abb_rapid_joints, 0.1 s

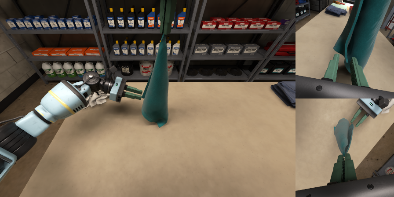R joints 146 8 -88 60 -69 108 -80, 536 -47 1248, 7 0 -100, 70 71 5, 3. L joints 82 31 -57 77 -55 61 -72, 568 40 969, -6 -95 -30, -100 6 0, 25. Torso joints 427. Base. Head 0 46. Camera 183 0 1338, 70 0 -72, 0 -100 0
T_ROB_R: MoveAbsJ [145.8,8.2,-88.0,59.6,-68.8,108.0,-80.2], vmax, fine, tool0;
T_ROB_R: g_MoveTo 2.7;
T_ROB_L: MoveAbsJ [81.7,30.7,-57.5,77.0,-54.5,61.1,-72.3], vmax, fine, tool0;
T_ROB_L: g_MoveTo 24.9;
Set_torso [427.4];
Set_base [0.0,0.0,0.0];
Set_head [0.1,45.8];

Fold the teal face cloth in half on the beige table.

T_ROB_R: g_MoveTo 5.3;
T_ROB_L: MoveAbsJ [81.5,29.4,-58.1,76.9,-55.5,59.8,-71.9], vmax, fine, tool0;
Set_base [0.1,0.1,0.0];
